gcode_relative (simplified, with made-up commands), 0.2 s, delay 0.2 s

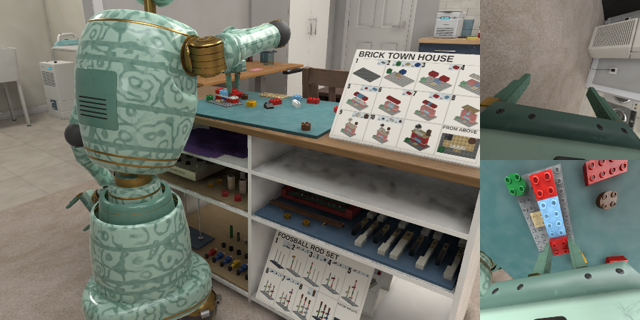R 546 -63 856, 1 -1 -100, 94 -34 1, 30. L 18 392 361, -43 63 -64, -4 70 72, 110. Base. Camera -809 -924 1148, 80 49 -36, 52 -85 -1

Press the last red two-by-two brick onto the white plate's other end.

T1 G91 G1 X-1.4 Y-0.3 Z-2.2 A0.0 B0.0 C0.0 S1.4
